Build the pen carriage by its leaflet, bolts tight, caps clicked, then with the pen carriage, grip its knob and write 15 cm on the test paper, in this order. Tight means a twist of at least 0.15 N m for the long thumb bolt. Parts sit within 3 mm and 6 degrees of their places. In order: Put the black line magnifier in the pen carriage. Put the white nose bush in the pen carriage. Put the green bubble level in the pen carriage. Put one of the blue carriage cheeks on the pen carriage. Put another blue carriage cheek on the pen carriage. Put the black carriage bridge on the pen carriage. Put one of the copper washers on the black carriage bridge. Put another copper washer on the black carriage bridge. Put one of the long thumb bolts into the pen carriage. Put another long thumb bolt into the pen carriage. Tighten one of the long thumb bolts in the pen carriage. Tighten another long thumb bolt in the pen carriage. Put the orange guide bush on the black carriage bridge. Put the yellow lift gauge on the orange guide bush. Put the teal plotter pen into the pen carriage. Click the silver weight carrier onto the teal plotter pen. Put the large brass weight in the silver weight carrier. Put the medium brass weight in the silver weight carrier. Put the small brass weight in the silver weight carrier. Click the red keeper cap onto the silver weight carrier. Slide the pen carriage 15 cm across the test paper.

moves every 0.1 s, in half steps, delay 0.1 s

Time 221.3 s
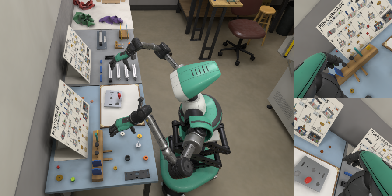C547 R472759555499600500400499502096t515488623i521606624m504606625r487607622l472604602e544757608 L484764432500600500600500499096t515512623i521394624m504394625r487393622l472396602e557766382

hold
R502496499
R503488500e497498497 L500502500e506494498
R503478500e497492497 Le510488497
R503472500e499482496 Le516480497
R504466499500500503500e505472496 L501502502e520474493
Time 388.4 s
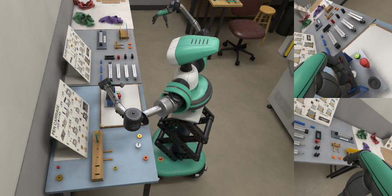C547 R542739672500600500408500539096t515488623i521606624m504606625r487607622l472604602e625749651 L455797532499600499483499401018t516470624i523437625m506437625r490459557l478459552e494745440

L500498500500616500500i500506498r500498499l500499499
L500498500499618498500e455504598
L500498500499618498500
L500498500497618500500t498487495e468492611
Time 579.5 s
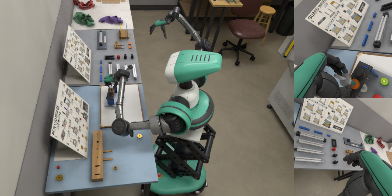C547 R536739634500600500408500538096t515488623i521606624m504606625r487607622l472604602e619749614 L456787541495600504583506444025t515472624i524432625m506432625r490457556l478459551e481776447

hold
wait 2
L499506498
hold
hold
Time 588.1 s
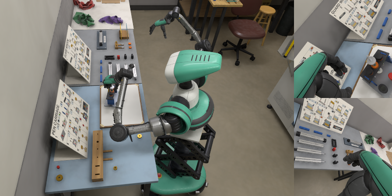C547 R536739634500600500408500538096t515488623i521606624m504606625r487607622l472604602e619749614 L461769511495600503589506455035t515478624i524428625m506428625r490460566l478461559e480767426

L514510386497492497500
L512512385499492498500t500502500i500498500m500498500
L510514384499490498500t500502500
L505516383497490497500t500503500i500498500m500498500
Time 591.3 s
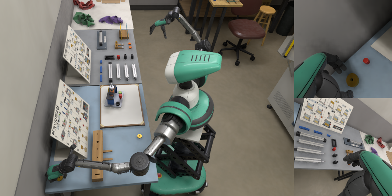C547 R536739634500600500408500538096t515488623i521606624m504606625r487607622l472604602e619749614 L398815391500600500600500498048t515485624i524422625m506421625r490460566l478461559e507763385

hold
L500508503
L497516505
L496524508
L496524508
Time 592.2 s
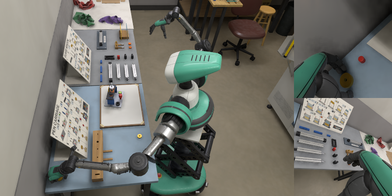C547 R536739634500600500408500538096t515488623i521606624m504606625r487607622l472604602e619749614 L398821392500600500600500498048t515485624i524422625m506421625r490460566l478461559e506766386

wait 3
Lt501501500
L500504500t501495500i500505500m500505500
Lt501489500i500511500m500511500
Lt500488500i500512500m500512500
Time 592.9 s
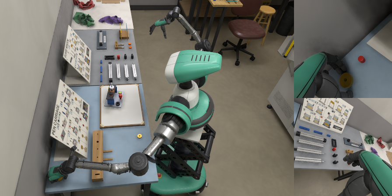C547 R536739634500600500408500538096t515488623i521606624m504606625r487607622l472604602e619749614 L398821392500600500600500498045t515484624i524424625m506424625r490460566l478461559e506766386

Lt500489500i500505500m500506500
Lt500501500i500498500
Lt501497499i500502499
Lt501493498i499505499m500504498r500499498l501500498
Lt501489498i499507499m500505498r500500497
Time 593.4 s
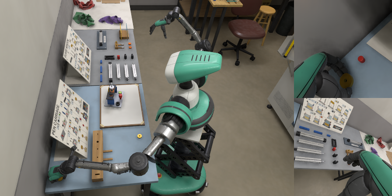C547 R536739634500600500408500538096t515488623i521606624m504606625r487607622l472604602e619749614 L398821392500600500600500498032t515478624i524431625m506432625r490460566l478461559e506766386

Li499505499r500500497l501500497
Lt501488498i500505499r500500497
Lm500504499r500500497l501500498
Lm500505499r500500497l500500498
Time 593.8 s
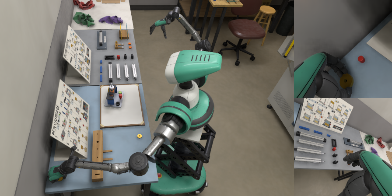C547 R536739634500600500408500538096t515488623i521606624m504606625r487607622l472604602e619749614 L398821392500600500600500498030t515477624i524433625m506433625r490460562l479461556e506766386

Li499506499r500500497l500500498
L500500500
L500488500r500499497l500499498
L500468500
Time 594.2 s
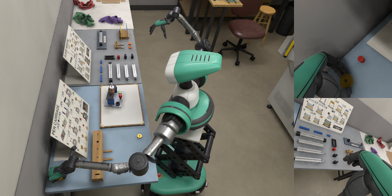C547 R536739634500600500408500538096t515488623i521606624m504606625r487607622l472604602e619749614 L398821392500600500600500498029t515477624i524433625m506433625r490460558l479460554e506765386

L504438505t501492499i499504499m500503499l500499498
L516418513500502500500r499499499l500499499
L541420533500504500500t501490498i499505499m500504499l500499499
L568434552500504500500t501489498r499498499l500499499
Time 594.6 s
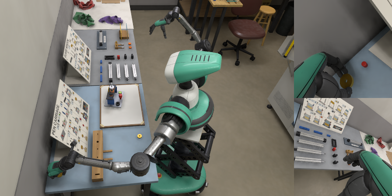C547 R536739634500600500408500538096t515488623i521606624m504606625r487607622l472604602e619749614 L400809394500600500600500497030t515477624i524432625m506433625r490459557l478459552e507762384

L584450565502504499500t501488497i500506498m500505498
L589458568502504499500
L592464571502506499500
L592464571i499506499
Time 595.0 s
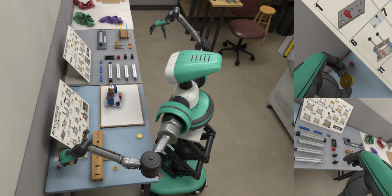C547 R536739634500600500408500538096t515488623i521606624m504606625r487607622l472604602e619749614 L416799407499600499600501495029t515477624i524433625m507433625r490457556l478458551e519747377

L592464571503504497500
L591462570503504497500e547458494
L588462573e543466495
L585462575500504497500
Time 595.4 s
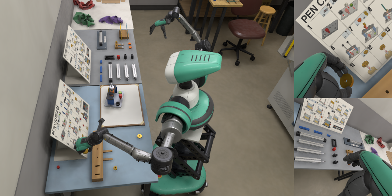C547 R536739634500600500408500538096t515488623i521606624m504606625r487607622l472604602e619749614 L434792421499600500600501492029t515477624i524432625m507433625r490457556l478458551e530734375

L581464580500506497500
L575464586502506499500
L568464592502506499500
L560464596
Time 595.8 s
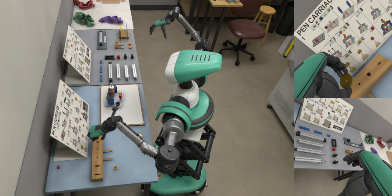C547 R536739634500600500408500538096t515488623i521606624m504606625r487607622l472604602e619749614 L451784440499600500599501488029t515477624i524432625m507433625r490457556l478458551e535730375

L551468601500506497500
L544472602
L532476593502504499500
L522480581e374652565
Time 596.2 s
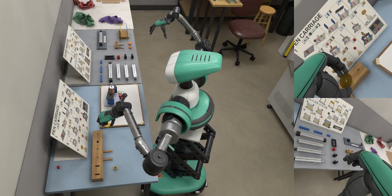C547 R536739634500600500408500538096t515488623i521606624m504606625r487607622l472604602e619749614 L460779457500600499599500486029t515477624i524432625m507433625r490457556l478458551e523740376

L515482579502502499500e387614583
L514478593500504500500e389576604
L511478609500506500500e395540618
L504480620500506500500e408504617
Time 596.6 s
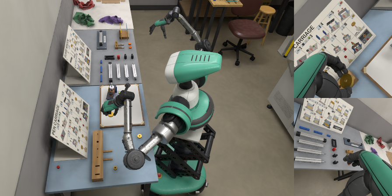C547 R536739634500600500408500538096t515488623i521606624m504606625r487607622l472604602e619749614 L463775474500600501599500484029t515477624i524432625m507433625r490457556l478458551e500764391

L496482619498504501500e426470607
L492484617500504500500e442452599
L488486615500504500500e454442591
L485486615501504502500e464440588
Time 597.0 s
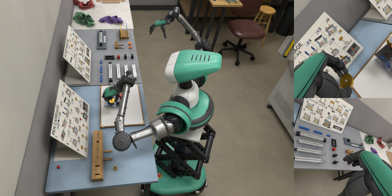C547 R536739634500600500408500538096t515488623i521606624m504606625r487607622l472604602e619749614 L462772498501600499598499481029t515477624i524432625m507433625r490457556l478458551e483761414

L483486616501504502500e474448596
L483486616503504500500
L485486615503504500500
L487498605503504500500
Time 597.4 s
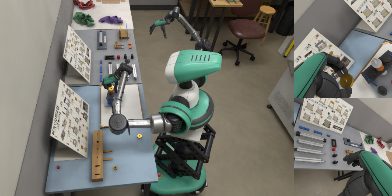C547 R536739634500600500408500538096t515488623i521606624m504606625r487607622l472604602e619749614 L458769521500600499598499479029t515477624i524432625m507433625r490457556l478458551e477750433

L487508593503504500500
L491520560503504500500
L495528528
L497522505
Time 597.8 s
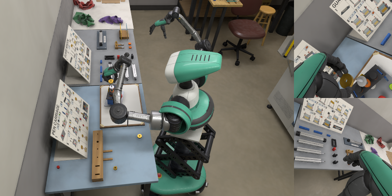C547 R536740634500600500408500538096t515488623i521606624m504606625r487607622l472604602e619749614 L456771537500600499597499476029t515477624i524432625m507433625r490457556l478458551e477749450

L497510500
hold
L500500500
hold
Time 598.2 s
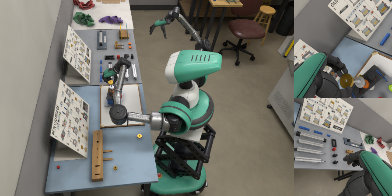C547 R536739634500600500408500538096t515488623i521606624m504606625r487607622l472604602e619749613 L456773538500600500597500476029t515477624i524432625m507433625r490457556l478458551e477751450

L501500502
L501500504
L502502506
L504504507
L504506507
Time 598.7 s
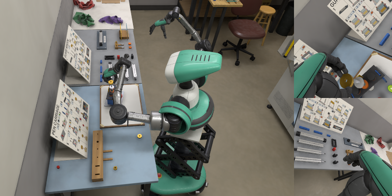C547 R536739634500600500408500538096t515488623i521606624m504606625r487607622l472604602e619749614 L456774539500600500597500476029t515477624i524432625m507433625r490457556l478458551e477751451

L502508509
L501508507
L502508506
L501508504
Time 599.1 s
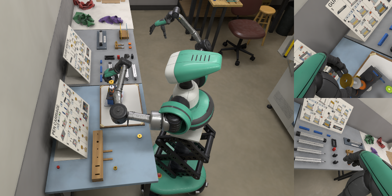C547 R536739634500600500408500538096t515488623i521606624m504606625r487607622l472604602e619749614 L456775540500600500597500476029t515477624i524432625m507433625r490457556l478458551e477752452

L501508502
L500506500
L499504498e499496496
L499504498
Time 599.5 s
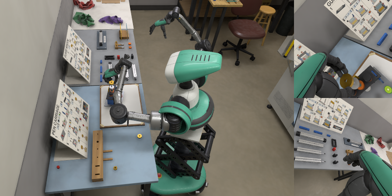C547 R536739634500600500408500538096t515488623i521606624m504606625r487607622l472604602e619749614 L456777541500600500597500476029t515477624i524432625m507433625r490457556l478458551e477753453

hold
L500502500
L500502500
L502504499
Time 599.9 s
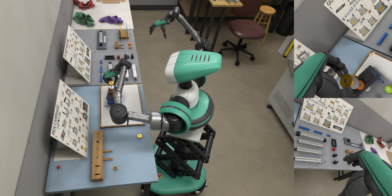C547 R536739634500600500408500538096t515488623i521606624m504606625r487607622l472604602e619749614 L456778541500600500597500476029t515477624i524432625m507433625r490457556l478458551e477753452

L502504499
hold
hold
hold
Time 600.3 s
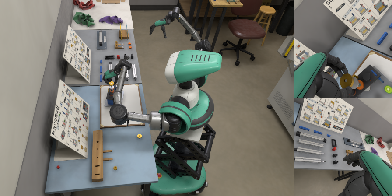C547 R536739634500600500408500538096t515488623i521606624m504606625r487607622l472604602e619749614 L456779541500600500597500476029t515477624i524432625m507433625r490457556l478458551e477753452

L500510500
L501520502
L501526502
L500526500
L500524500
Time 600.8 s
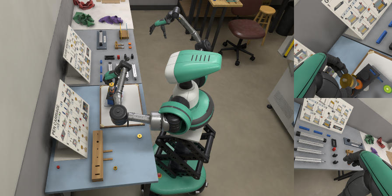C547 R536739634500600500408500538096t515488623i521606624m504606625r487607622l472604602e619749614 L456783541500600500597500476029t515477624i524432625m507433625r490457556l478458551e477755452

L500522500
L501514502
hold
hold
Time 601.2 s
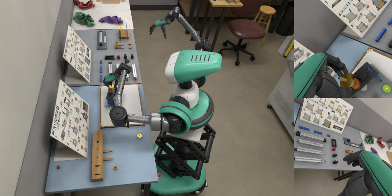C547 R536739634500600500408500538096t515488623i521606624m504606625r487607622l472604602e619749614 L456786541500600500597500476029t515477624i524432625m507433625r490457556l478458551e477757451

hold
Lt501494499i499503499m500502499
Lt500500501i500501500m500501500
Lt500501500i500499500m500499500
Lt500501500i500498500m500498500
Lt500501499i500497500m500497500
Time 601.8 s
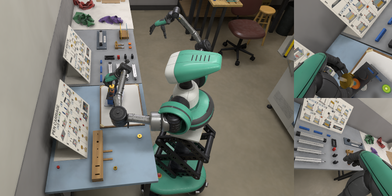C547 R536739634500600500408500538096t515488623i521606624m504606625r487607622l472604602e619749614 L456786541500600500597500476032t515479625i524432626m507432625r490457556l478458551e477757451

Lt500502500i500497500m500497500
Lt500505500i500493500m500493500r500501504l500501503
Lt500503500
Lr501503504l501502506
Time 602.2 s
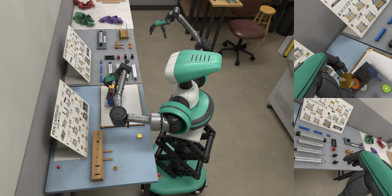C547 R536739634500600500408500538096t515488623i521606624m504606625r487607622l472604602e619749614 L456787541500600500597500476038t515481624i524427626m507428625r490458557l478459552e477757451

Li500499500r500501505l501501503
L499492498500502500500r500501505l500500503
L499480498r500500504l500500502
L500466500500510500500
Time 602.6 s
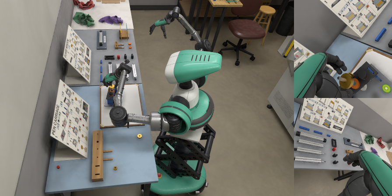C547 R536739634500600500408500538096t515488623i521606624m504606625r487607622l472604602e619749614 L456786541500600500597500476044t515483624i524423625m507424625r490460563l478460557e477757451

L503458500500520500500r500500502
L502454496500530500500r500500501l501500501
L505454490500536500500e497480469
L510462481500538500500
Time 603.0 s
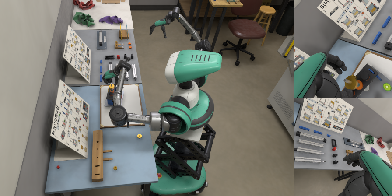C547 R536739634500600500408500538096t515488623i521606624m504606625r487607622l472604602e619749614 L456777541500600500592500461044t515483624i524423625m507424625r490460566l479460559e477753448

L518476474500540500500
L521490469502540499500
L521500469502540499500l500501501
L521506466500540500500
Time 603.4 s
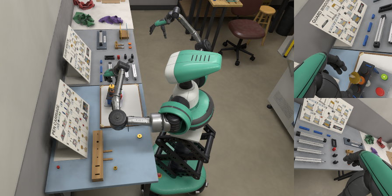C547 R536739634500600500408500538096t515488623i521606624m504606625r487607622l472604602e619749614 L460773536500600500578500437044t515483624i524423625m507424625r490460566l479460559e477754438

L523510462500540500500
L528514458500540500500
L528514455500538500500
L529514454500538500500
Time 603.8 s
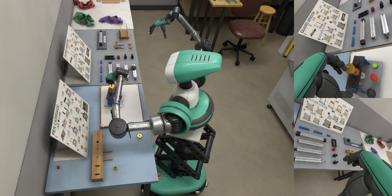C547 R536739634500600500408500538096t515488623i521606624m504606625r487607622l472604602e619749614 L464775529500600500560500420044t515483624i524423625m507424625r490460566l479461560e478757430

L529516454500540497500
L531516456500540497500i500501500
L528516455500540500500
L528516455500538500500e521504451
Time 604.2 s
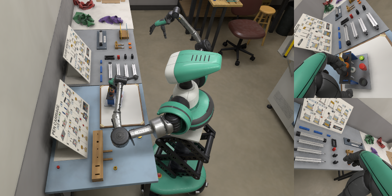C547 R536739634500600500408500538096t515488623i521606624m504606625r487607622l472604602e619749614 L470778520500600500536500407044t515483624i524424625m507424625r490460566l479461560e481760418

L531518456499538498500
L531518456499540498500
L529520454499540498500
L528520455500540500500t500499500m500501500
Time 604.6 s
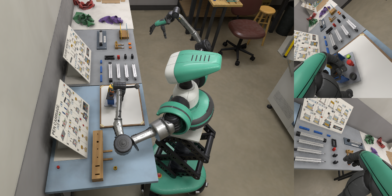C547 R536739634500600500408500538096t515488623i521606624m504606625r487607622l472604602e619749614 L477783510499600500505500400044t515483624i524424625m507424625r490460566l479461560e487762407

L528520455500540500500
L529520457499540498500
L528520458499540498500
L526522460499538498500
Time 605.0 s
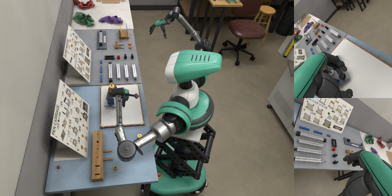C547 R536739634500600500408500538096t515488623i521606624m504606625r487607622l472604602e619749614 L482786503499600500481500402043t515482624i524424625m507425625r490460566l479461560e491763401

L526522460500538500500
L528524458500540500500
L528524458499540498500
L528524458499540498500
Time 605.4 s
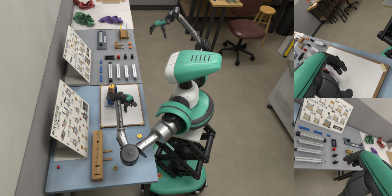C547 R536739634500600500408500538096t515488623i521606624m504606625r487607622l472604602e619749614 L488791495499600501455500411042t515482624i524424625m507425625r490460566l479461560e495764396

L526524460499540498500
L526524460500540500500
L528524458500540500500
L528524458500540500500
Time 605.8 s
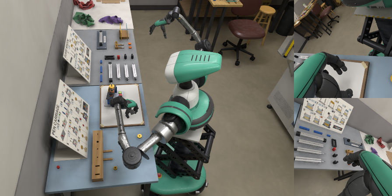C547 R536739634500600500408500538096t515488623i521606624m504606625r487607622l472604602e619749614 L493796486500600500432500427042t515482624i524424625m507425625r490460566l479461560e498765393

L529526460499540498500
L526526460497538500500e509494489
L526526460498538501500
L524522464500540500500
